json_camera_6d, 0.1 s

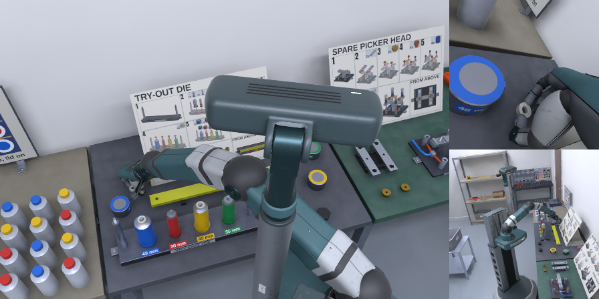R -286 127 1416, 2 63 77, -79 -47 40, 9, tips 17 30 105, 18 64 106, 6 43 71. Base. Camera 1166, -1 -63 -77
{"arm": {"position": [-0.286, 0.127, 1.416], "rotation": [-0.615, 0.616, -0.492, -0.788, -0.468, 0.400], "gripper": 0.009, "thumb": [0.017, 0.030, 0.105], "index": [0.018, 0.064, 0.106], "middle": [0.006, 0.043, 0.071]}, "base": [0.000, 0.000, 0.000]}

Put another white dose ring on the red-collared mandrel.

{"arm": {"position": [-0.285, 0.122, 1.406], "rotation": [-0.615, 0.616, -0.492, -0.788, -0.467, 0.400], "gripper": 0.000, "thumb": [0.018, 0.034, 0.104], "index": [0.019, 0.060, 0.105], "middle": [0.006, 0.043, 0.068]}, "base": [0.000, 0.000, 0.000]}
